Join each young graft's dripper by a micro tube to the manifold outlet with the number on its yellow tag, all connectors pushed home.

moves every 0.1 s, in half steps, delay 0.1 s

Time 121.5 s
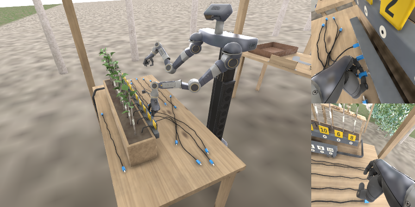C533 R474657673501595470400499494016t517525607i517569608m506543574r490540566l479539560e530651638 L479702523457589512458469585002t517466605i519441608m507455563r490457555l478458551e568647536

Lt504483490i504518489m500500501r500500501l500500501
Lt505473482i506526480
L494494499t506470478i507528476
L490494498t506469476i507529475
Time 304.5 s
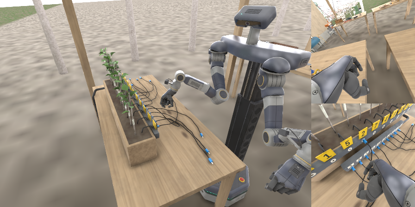C533 R517665484503584445425538554016t517525607i517568608m506543574r490540566l478540559e607649494 L605657345480596521572500569015t517474607i517432607m506456574r490460566l478461560e648658407

R571506428502470513500
R571506428502470513500e562520528
R571506430504472511500
R571506428504472511500
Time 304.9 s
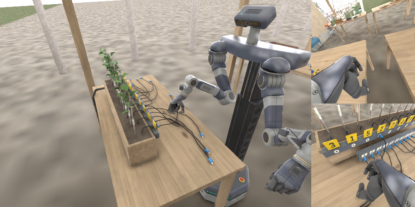C533 R533666467507585448411529536016t517525607i517568608m506543574r490540566l478540559e621654500 L605657345480596521572500569015t517474607i517432607m506456574r490460566l478461560e647658407

R569506428502470513500
R571506428502470513500
R571506428502472511500
R569510430504472511500e525506517
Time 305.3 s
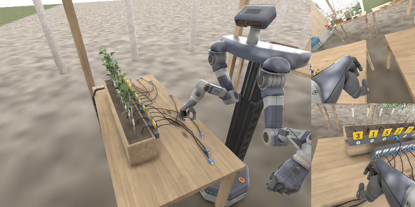C533 R548668451510587452403519516016t517525607i517568608m506543574r490540566l478540559e628658507 L604657345480596521572500569015t517474607i517432607m506456574r490460566l478461560e647658407

R566516431504470513500e521506516
R563528437502470513500
R558540442502470511500
R553556447502472511500
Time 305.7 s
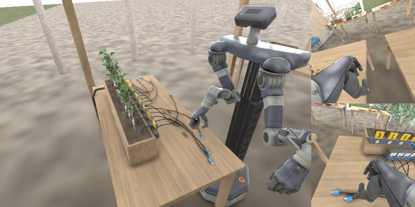C533 R562673436512590457401510494016t517525607i517568608m506543574r490540566l478540559e631660512 L605657345479596521572500569015t517474607i517432607m506456574r490460566l478461560e647658407

R548566452502472513500
R541570459502474511500
R533570468500478508500
R525564478501486506500
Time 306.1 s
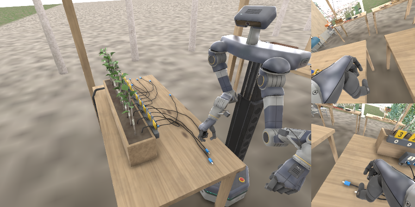C533 R573690424513592462404502472016t517525607i517568608m506543574r490540566l478540559e629665518 L604657345480596521572500569015t517474607i517432607m506456574r490460566l478461560e647658407

R517556487501490504500
R509538494e501502506
R502524500
R502510502
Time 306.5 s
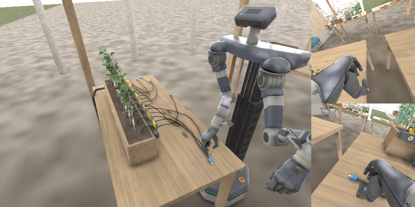C533 R575699422513592464405500468016t517525607i517568608m506543574r490540566l478540559e629666520 L604657345480596521572500569015t517474607i517432607m506456574r490460566l478461560e647658407

hold
hold
R496522479
R490548455498502500500
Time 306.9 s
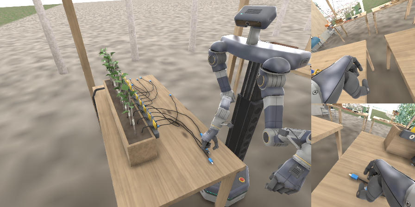C533 R575701422512592463405500468016t517525607i517568608m506543574r490540566l478540559e628665518 L605657345480596521572500569015t517474607i517432607m506456574r490460566l478461560e647658407

R492552460
R496544477
R500534492
R500526500
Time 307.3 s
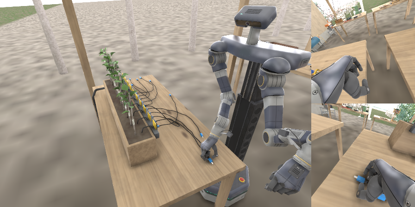C533 R573712414513592463405500469016t517525607i517568608m506543574r490540566l478540559e626663513 L604657345480596521572500569015t517474607i517432607m506456574r490460566l478461560e647658407

hold
R501506504
hold
hold
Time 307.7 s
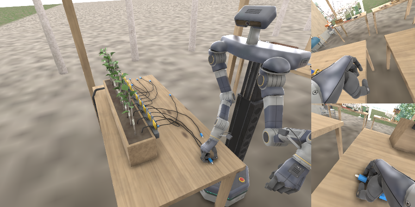C533 R574713413513592462405500469016t517525606i517568607m506543574r490540566l478540559e625663513 L605657345479596521572500569015t517474607i517432607m506456574r490460566l478461560e647658407

Rt500500501
Rt500505501i500496501
R499502504
R499500504i500495500
Rt500503500i501495500
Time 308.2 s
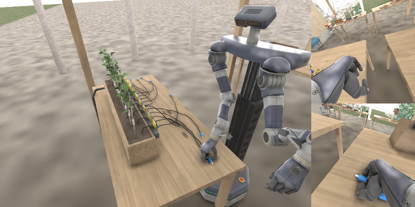C533 R573713413513592462405500469010t518529607i517565608m506543574r490540566l478540559e625663513 L605657345480596521572500569015t517474607i517432607m506456574r490460566l478461560e647658407

Ri501495500
Rt500502500i501495500
Rt499502500i500495500
Rt499503500i500495500
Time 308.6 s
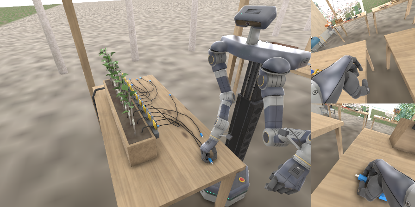C533 R573713414512592462405500469005t518531607i518559608m506543574r490540566l478540559e625663513 L605657345479596521572500569015t517474607i517432607m506456574r490460566l478461560e647658407

R502496502500502500500t500501499i500498499
R502488502500504500500t500506497i501494496m500500498r500500498l501500499
R502474502498508498500t501510494i502490493m500500497r500500497l501500497
R502458502497516493500t501507496i502494496m500500497
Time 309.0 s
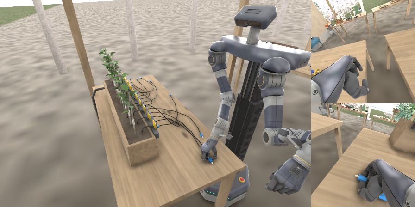C533 R573711414512592462404501472003t518533606i518557607m506543572r491540564l479540558e626663513 L604657345480596521572500569015t517474607i517432607m506456574r490460566l478461560e647658407

R499446506496524489500t501504498i501496498m500500497r500500497e520480479
R495438507496530487500t500503499m500500497r500500497l500500498
R488436512496532487500m500500497l500500498
R476436518496534487500m500500497r499500497l500501498
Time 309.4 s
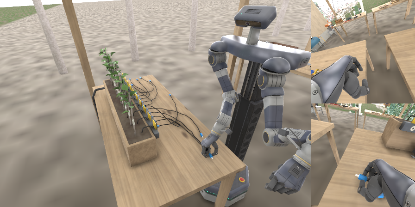C533 R572698415511589457401509493003t518533606i519558607m506543568r491540561l479540555e630658509 L605657345479596521572500569015t517474607i517432607m506456574r490460566l478461560e647658407

R469436523496534487500m500500497r499500497l500501498
R462434527496534487500m500500497l500501498
R457434530495534485500m500500497r500501497l500501498
R455438530495534485500m500501498l500501498
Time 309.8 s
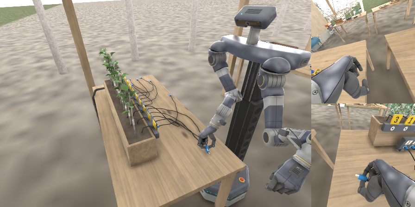C533 R565686419509587452403518515003t518533606i519558607m506543565r490540558l478541553e631653502 L604657345480596521572500569015t517474607i517432607m506456574r490460566l478461560e647658407

R453444532496534487500m500501498e495462460
R450454535496534487500
R446466538497534485500t501503498m500501499r500502499
R439480543497534485500
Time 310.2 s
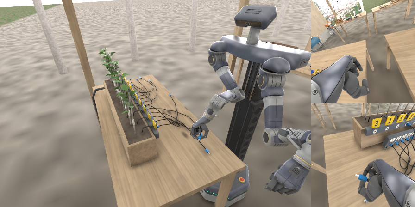C533 R552674427505584447414531541003t518533606i519558607m506544563r490541556l478542551e629646495 L605657345479596521572500569015t517474607i517432607m506456574r490460566l478461560e647658407

R434492546496534487500
R432498546496534487500
R432500544494534487500
R432502546494536487500
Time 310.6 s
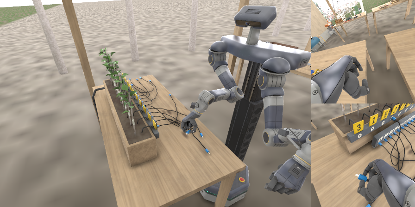C533 R537673436499582443432541561003t518533606i519558607m506545563r490543556l478542551e620642489 L604657345480596521572500569015t517474607i517432607m506456574r490460566l478461560e647658407

R432502546496534487500e452472476
R430500546496534487500
R433500542496532487500
R434504536496528489500
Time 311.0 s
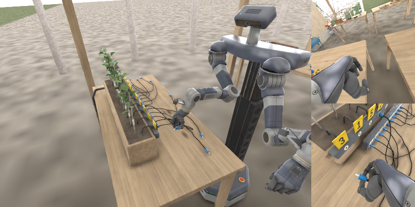C533 R523673444493581442452548573003t518533606i519558607m506545563r490543556l478542551e609636485 L605657345479596521572500569015t517474607i517432607m506456574r490460566l478461560e648658407

R438504525498522491500
R443504511497516493500
R455504503498510498500
R470502498
